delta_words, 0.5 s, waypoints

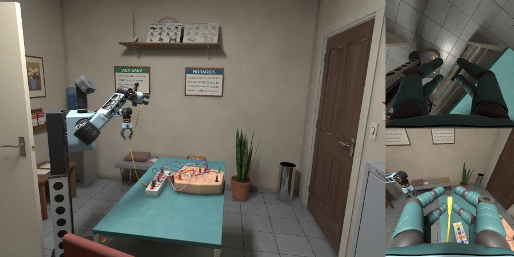R -302 134 1569, 30 26 92, 95 0 -32, 17, tips 19 -16 131, 19 17 131, -19 11 130, -19 -11 131. L -540 487 2035, -3 100 9, 93 0 36, 24, tips 19 20 131, 19 -20 131, -19 -20 131, -19 21 132. Base. Camera 693, 0 19 98, 100 -2 0

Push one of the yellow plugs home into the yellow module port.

R near 4t500500500i500500500m500486494r500513494 L near 2 close 1i500500500m500500500r500500500 B511518500
